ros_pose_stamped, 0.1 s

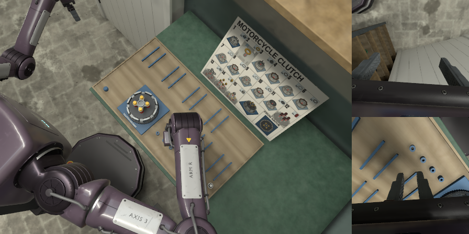R 358 -336 106, 0 0 -100, -65 76 0, 23. L 545 369 127, 0 1 -100, 50 87 0, 110. Base. Camera 221 -412 1056, 21 15 -97, 60 -80 1
right_pose: {position: {x: 0.3580, y: -0.3364, z: 0.1063}, orientation: {x: -0.347, y: 0.938, z: 0.001, w: 0.002}}
right_gripper: {position: 0.0229}
left_pose: {position: {x: 0.5448, y: 0.3692, z: 0.1271}, orientation: {x: -0.259, y: -0.966, z: -0.003, w: 0.001}}
left_gripper: {position: 0.1100}
base: {forward: 0.0000, left: 0.0000, turn_left: 0.000}

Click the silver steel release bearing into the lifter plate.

right_pose: {position: {x: 0.3458, y: -0.3860, z: 0.0955}, orientation: {x: -0.368, y: 0.930, z: 0.002, w: 0.002}}
left_pose: {position: {x: 0.5450, y: 0.3693, z: 0.1269}, orientation: {x: -0.259, y: -0.966, z: -0.003, w: 0.001}}
base: {forward: -0.0001, left: 0.0000, turn_left: 0.000}
